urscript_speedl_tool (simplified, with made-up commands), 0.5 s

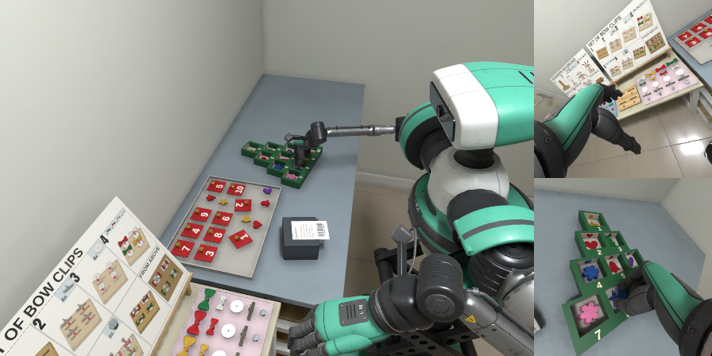R 121 880 1144, -9 99 -7, -23 4 97, 6, tips 15 32 125, 15 62 125, 7 43 71, -10 41 63, -22 39 57. L 103 567 267, 1 100 0, 100 -1 -9, 96, tips 15 12 123, 21 -106 124, 4 -106 125, -13 -107 122, -28 -104 102. Base. Camera 928, 0 64 77, 100 0 0

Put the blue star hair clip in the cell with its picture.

right: speedl(in_tool([-0.005, 0.001, 0.030, 0.00, -0.01, 0.00]), a=5)
right: rq_move(255)
right: set_thumb([0.000, 0.000, 0.000])
right: set_index([0.000, 0.000, 0.000])
right: set_middle([0.000, 0.000, 0.000])
right: set_ring([0.000, 0.000, 0.000])
right: set_little([0.000, 0.000, 0.000])
left: speedl(in_tool([0.000, 0.000, 0.000, 0.00, 0.00, 0.00]), a=5)
left: rq_move(0)
left: set_thumb([0.000, 0.000, 0.000])
left: set_index([0.000, 0.000, 0.000])
left: set_middle([0.000, 0.000, 0.000])
left: set_ring([0.000, 0.000, 0.000])
left: set_little([0.000, 0.000, 0.000])
set_base([0.000, 0.000, 0.000])
